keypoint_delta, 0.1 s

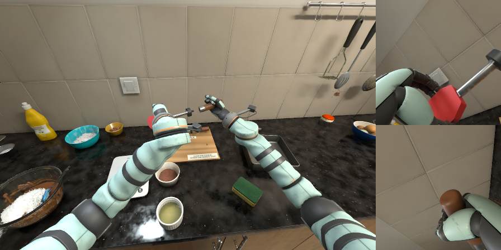R 78 238 530, -56 -79 25, -41 53 74, 0, tips 9 52 91, 18 33 60, 4 31 58. L -88 293 432, -13 79 60, 43 59 -69, 46, tips 8 -11 104, 18 -69 105, 3 -70 105. Base. Head -6 33. Camera 565, 0 59 81, 100 0 0

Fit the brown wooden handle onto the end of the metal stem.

R487499494507495500506495500t503523480i499499495m500501498 L508500496493490512505508490t504470493i499517498m500513497 B500500500 E500500
